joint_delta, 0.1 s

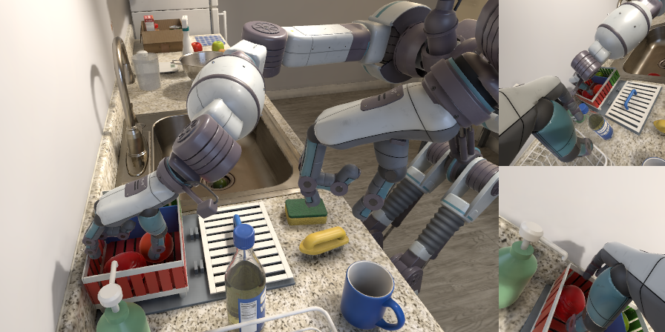R joints 125 -1 -100 58 -130 75 -100, 974 164 1028, 21 -11 -97, 95 -21 23, 53, tips 21 8 154, 21 108 155, 8 54 93. L joints 126 73 -72 101 104 -73 -10, 703 384 1221, 7 -5 -100, -76 65 -8, 23, tips 21 -28 153, 22 -88 155, 9 -55 93. Torso joints 415. Base. Camera 933 648 1496, -32 -77 -55, -92 39 -1

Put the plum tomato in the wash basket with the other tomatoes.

R526523514538517537518499t501500500i500500500m500500500 L500499500501499500501501t500500500i500500500m500500500 B500500500
